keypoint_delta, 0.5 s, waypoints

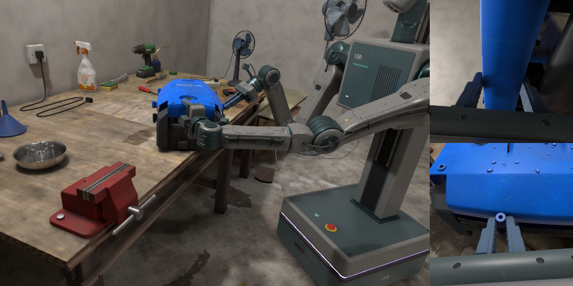R 74 363 1166, -77 59 -24, -29 0 96, 14. L -81 349 1035, -45 -7 89, -4 100 6, 51. Camera 1087, 3 41 91, 100 -8 0

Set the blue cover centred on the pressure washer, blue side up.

R503503500494498512502498486 L500503501502491500500511501
